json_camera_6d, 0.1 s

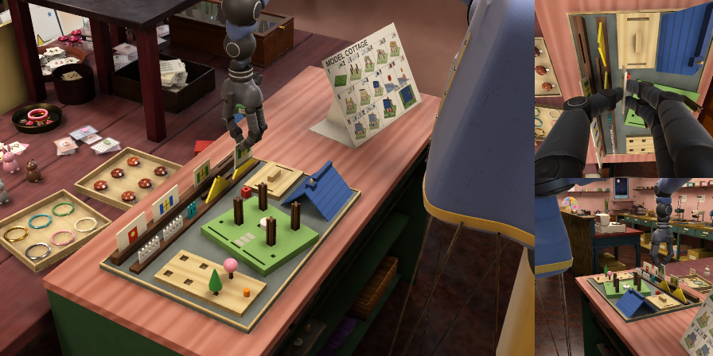R -62 -99 1778, 1 83 56, 81 32 -49, 0, tips 0 -10 176, 15 10 178, -15 10 178. Camera 1107, 0 -82 -57
{"arm": {"position": [-0.062, -0.099, 1.778], "rotation": [0.586, -0.462, 0.666, 0.810, 0.321, -0.490], "gripper": 0.000, "thumb": [0.000, -0.010, 0.176], "index": [0.015, 0.010, 0.178], "middle": [-0.015, 0.010, 0.178]}}

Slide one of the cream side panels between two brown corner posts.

{"arm": {"position": [-0.037, -0.080, 1.728], "rotation": [0.619, -0.445, 0.646, 0.785, 0.330, -0.525], "gripper": 0.000, "thumb": [0.000, 0.009, 0.166], "index": [0.015, -0.005, 0.171], "middle": [-0.015, -0.005, 0.171]}}
